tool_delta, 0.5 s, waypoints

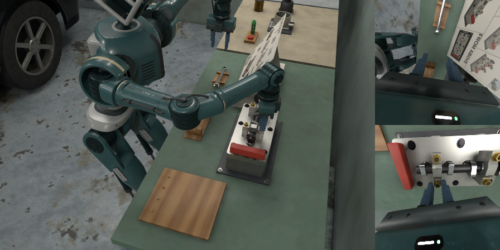R 260 831 943, 0 100 0, 13 0 99, 19. L 132 741 1343, -1 100 0, 95 1 -31, 47. Base. Camera 1823, 0 66 75, 100 0 0

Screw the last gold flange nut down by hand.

R500500500500500462481 L500500500 B500500500
